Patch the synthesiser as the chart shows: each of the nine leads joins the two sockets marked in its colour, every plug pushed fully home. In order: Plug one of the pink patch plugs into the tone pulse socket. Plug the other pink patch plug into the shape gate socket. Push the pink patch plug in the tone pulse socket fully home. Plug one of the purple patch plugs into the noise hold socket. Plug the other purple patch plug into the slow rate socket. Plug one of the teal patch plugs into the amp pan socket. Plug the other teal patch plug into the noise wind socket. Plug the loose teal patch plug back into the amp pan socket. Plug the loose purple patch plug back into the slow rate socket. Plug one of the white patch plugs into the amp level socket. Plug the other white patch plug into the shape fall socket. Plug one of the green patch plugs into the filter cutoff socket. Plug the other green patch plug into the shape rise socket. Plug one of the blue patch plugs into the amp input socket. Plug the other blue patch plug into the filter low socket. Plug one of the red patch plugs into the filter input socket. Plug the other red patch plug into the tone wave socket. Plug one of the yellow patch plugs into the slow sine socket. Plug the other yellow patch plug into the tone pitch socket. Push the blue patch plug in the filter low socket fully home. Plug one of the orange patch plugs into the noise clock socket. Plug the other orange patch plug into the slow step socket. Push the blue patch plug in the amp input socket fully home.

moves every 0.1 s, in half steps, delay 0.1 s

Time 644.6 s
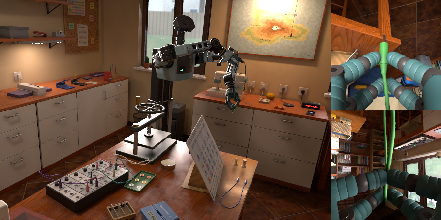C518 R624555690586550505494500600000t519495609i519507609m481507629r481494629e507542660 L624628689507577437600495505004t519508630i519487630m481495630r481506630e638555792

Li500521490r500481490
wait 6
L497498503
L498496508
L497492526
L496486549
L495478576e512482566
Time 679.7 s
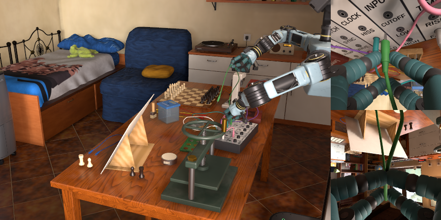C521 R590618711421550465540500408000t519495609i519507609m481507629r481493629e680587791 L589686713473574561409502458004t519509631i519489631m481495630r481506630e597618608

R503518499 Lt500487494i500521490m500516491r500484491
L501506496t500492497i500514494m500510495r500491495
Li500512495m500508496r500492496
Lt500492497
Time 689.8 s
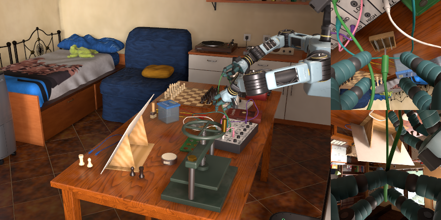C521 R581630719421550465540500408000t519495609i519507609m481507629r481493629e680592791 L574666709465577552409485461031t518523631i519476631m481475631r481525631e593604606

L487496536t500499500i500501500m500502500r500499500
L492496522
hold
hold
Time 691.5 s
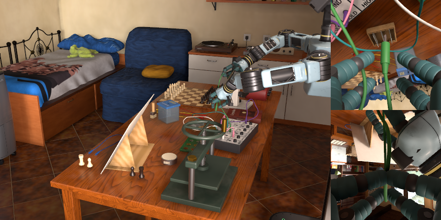C521 R581630719421550465540500408000t519495609i519507609m481507629r481493629e680592791 L570666718464577553409485461023t518519631i519480631m481480631r481520631e592604615

Lt500495500i500505500m500504500r500495500
Lt500495500i500505500m500504500r500495500
Lt500495500i500505500m500504500r500495500
Lt500495500i500505500m500504500r500495500
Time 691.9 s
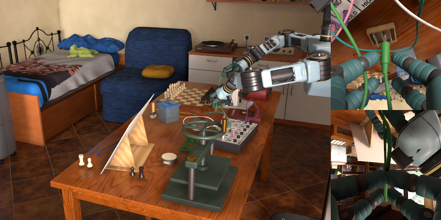C521 R581630719421550465540500408000t519495609i519507609m481507629r481493629e680592791 L570666718464577552409485461011t518513631i519486631m481484631r481514631e592604615

Lt500495500i500505500m500504500r500495500
Lt500501500i500500499m500504501r500495500
Li500500499m500504500r500495500
Lm500505500r500495500
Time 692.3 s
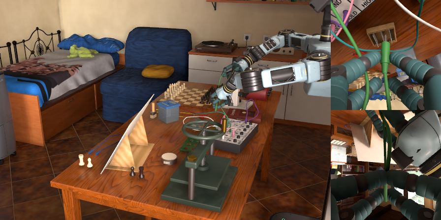C521 R581630719421550465540500408000t519495609i519507609m481507629r481493629e680592791 L570666718464577552409485461009t518512632i519487632m481488631r481509631e592604615

Lm500506500r500495500
Lr500495500
Lm500506500r500494500
Lm500507499
Lt500499500r500496499
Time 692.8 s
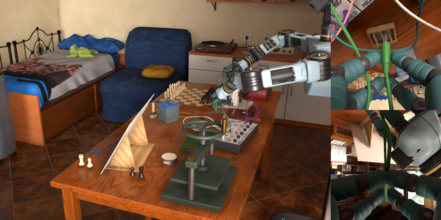C521 R581630719421550465540500408000t519495609i519507609m481507629r481493629e680592791 L570666718464577552409485461010t518513631i519487631m481492633r481505633e592604615

Lt500493497i500510496m500513493r500487493
Lt500487494i500519491m500521488r500478487
Lt500484492i500524487m500527483r500472482
Li500523488r500473483
hold
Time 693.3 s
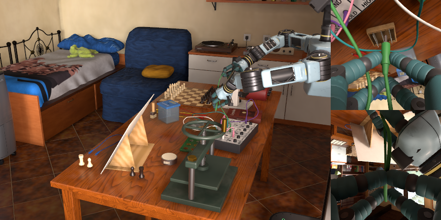C521 R581630719421550465540500408000t519495609i519507609m481507629r481493629e680592791 L570666718464577552409485461005t518510630i519489630m481494632r481504632e592604615

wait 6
L503498499
hold
L503498497500502500500
R505500491 L505500491501510498500
R508504484 L508502484502522494500
R512506475 L511504476505532491500
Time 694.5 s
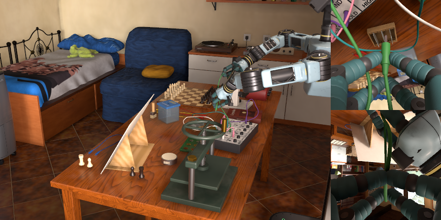C521 R581630719421550465540500408000t519495609i519507609m481507629r481493629e680592791 L570666717465577553409485462005t518510630i519489630m481494632r481504632e592603614

R514510469 L513504471507540488500
R513510464 L515504467507542488500
R515510465 L515504467507544488500
R515510467 L515506467507544488500
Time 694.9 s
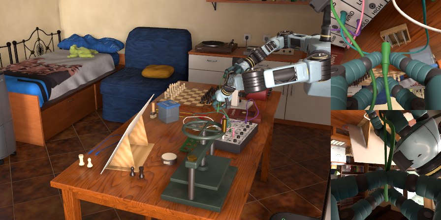C521 R583632715421550465540500408000t519495609i519507609m481507629r481493629e678594790 L572667713481577561402491481005t518510630i519489630m481494632r481504632e593602607

R516510468e482510491 L514506469507546488500
R513522471e482512491 L514516473509540488500
R511538476 L512534479508532490500
R508560484 L509558486505520493500
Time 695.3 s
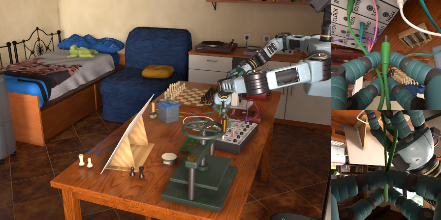C521 R585634710421550465540500408000t519495609i519507609m481507629r481493629e675596789 L575668708503576565400498506005t518510630i519489630m481494632r481504632e594603602

R505580493 L507578494
R504588500 L503586497
R504584500 L503582499
R504568500 L503568497
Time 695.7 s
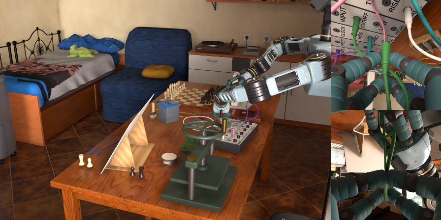C521 R586646708421550465540500408000t519495609i519507609m481507629r481493629e674603787 L576680707511574566401501515005t518510630i519489630m481494632r481504632e596611604

R503550497 L504550495
R503530499 L502530494
hold
hold
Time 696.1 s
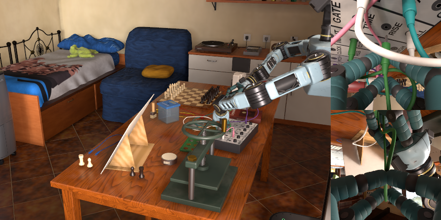C521 R586656708421550465540500408000t519495609i519507609m481507629r481493629e675610786 L576690706511574566401501515005t518510630i519489630m481494632r481504632e597617606

R503500499
hold
hold
hold
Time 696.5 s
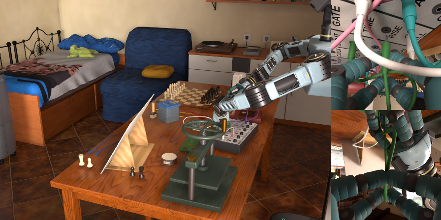C521 R586657708421550465540500408000t519495609i519507609m481507629r481493629e675610786 L576690706511574566401501515005t518510630i519489630m481494632r481504632e597617606

hold
hold
hold
hold
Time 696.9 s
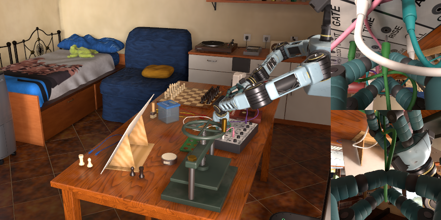C521 R586657708421550465540500408000t519495609i519507609m481507629r481493629e675610786 L576690706511574566401501515005t518510630i519489630m481494632r481504632e597617606

hold
hold
hold
hold
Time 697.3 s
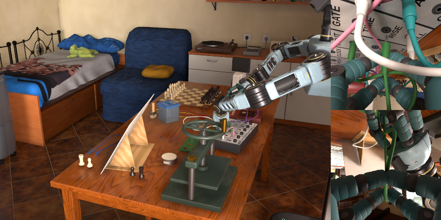C521 R586657708421550465540500408000t519495609i519507609m481507629r481493629e675610786 L576690706511574566401501515005t518510630i519489630m481494632r481504632e597617606

hold
hold
hold
hold
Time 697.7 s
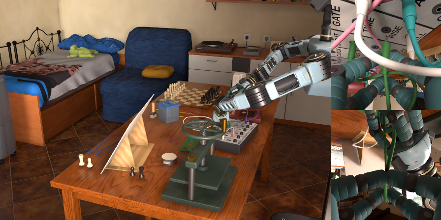C521 R586657708421550465540500408000t519495609i519507609m481507629r481493629e675610786 L576690706511574566401501515005t518510630i519489630m481494632r481504632e597617606

hold
R503500499 L502502501499498497500
R503502499 L500506500
R503506499 L500508500499498497500
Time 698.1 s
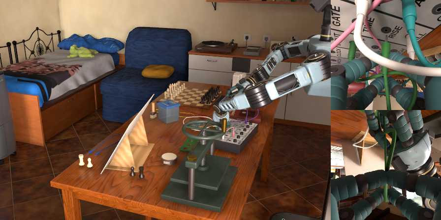C521 R586657708421550465540500408000t519495609i519507609m481507629r481493629e675610786 L576691706511574566401501515005t518510630i519489630m481494632r481504632e597617606

R501506498 L502508501
R501508498 L503508499
R503510499 L503510499500498500500
R503512499 L501512498
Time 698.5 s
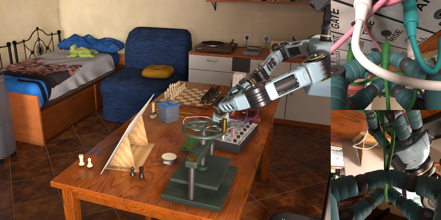C521 R586658708421550465540500408000t519495609i519507609m481507629r481493629e675611785 L576692707511574566401503514005t518510630i519489630m481494632r481504632e598618607

R503512499 L503512499
L503508499500500500500
hold
hold
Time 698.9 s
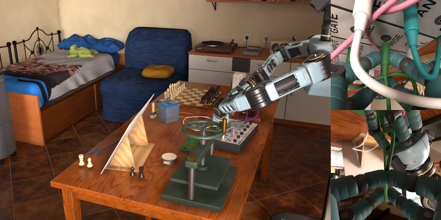C521 R586660708421550465540500408000t519495609i519507609m481507629r481493629e675612785 L576694706511574566401503513005t518510630i519489630m481494632r481504632e598619607

hold
hold
R502500501 Lt501483492i500527485m500530480r500470479
R502502501 L502506501t501475485i500537474m500539468r500461466
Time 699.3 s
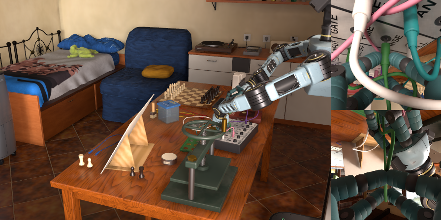C521 R586660708421550465540500408000t519495609i519507609m481507629r481493629e675612785 L576694706511574566401503513005t518510630i519489630m481494632r481504632e598619607

R502504501 L502508501i500538473m500540467r500460465
R500506500 L503512499t500475485i500538472m500540466r500460465
R501508498 L503512499
L503516499
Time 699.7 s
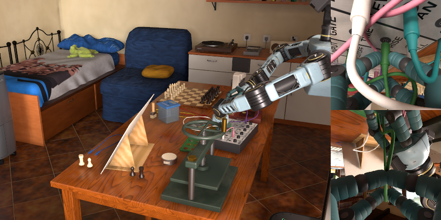C521 R586661708421550465540500408000t519495609i519507609m481507629r481493629e675612785 L576695707511574566401503513004t518509629i519489630m481494632r481503632e598619608

R503504499 L503520499
L501522498
L501520498
hold
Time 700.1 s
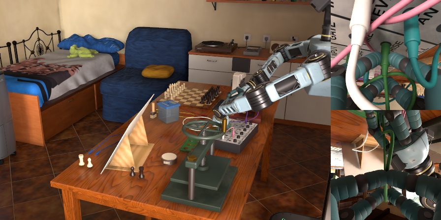C521 R587661708421550465540500408000t519495609i519507609m481507629r481493629e675613785 L576696707511574566401503514004t518509629i519489630m481494632r481503632e598620608

hold
hold
hold
R498500499
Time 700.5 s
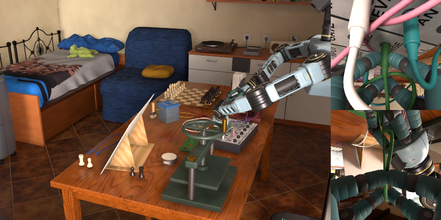C521 R587661708421550465540500408000t519495609i519507609m481507629r481493629e675613785 L576696707511575566401503513004t518509629i519489630m481494632r481503632e599621609

R496500500
hold
hold
hold
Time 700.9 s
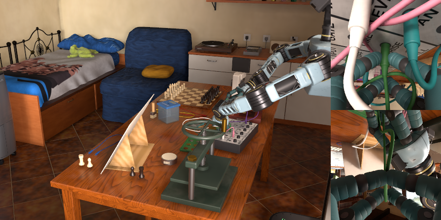C521 R586661708421550465540500408000t519495609i519507609m481507629r481493629e675613785 L576696707511575566401503513004t518509629i519489630m481494632r481503632e599621609

hold
hold
hold
L501508498
L501504498
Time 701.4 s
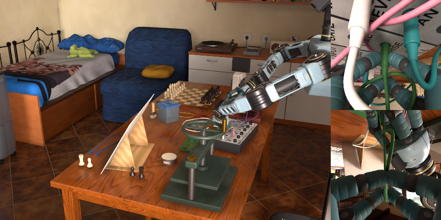C521 R586661708421550465540500408000t519495609i519507609m481507629r481493629e675613785 L576696707511575566401503513004t518509629i519489630m481494632r481503632e599621609

L501498498
L501494498
hold
hold
